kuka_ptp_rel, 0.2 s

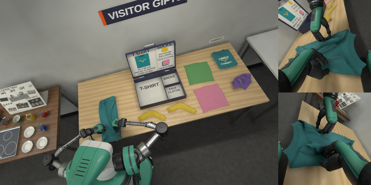R joints 99 64 -96 132 74 -47 13, 420 -81 818, 1 0 -100, 52 86 1, 15, tips 15 32 125, 21 62 125, 4 62 125, -13 63 121, -27 64 109. L joints 76 61 -72 132 70 -56 10, 415 69 818, 1 -1 -100, -50 87 -2, 15, tips 15 -32 124, 21 -62 125, 3 -62 125, -12 -63 121, -27 -64 109. Torso joints 159. Base. Camera -80 -421 2270, 48 4 -87, -21 -97 -16

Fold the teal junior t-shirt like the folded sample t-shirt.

R: PTP_REL {A1 -0.38, A2 1.07, A3 -0.16, A4 2.03, A5 -1.41, A6 -0.13, A7 1.34}
R: GRIP(15.9)
L: PTP_REL {A1 0.57, A2 0.99, A3 -1.34, A4 1.87, A5 -1.01, A6 0.54, A7 1.56}
L: GRIP(16.2)
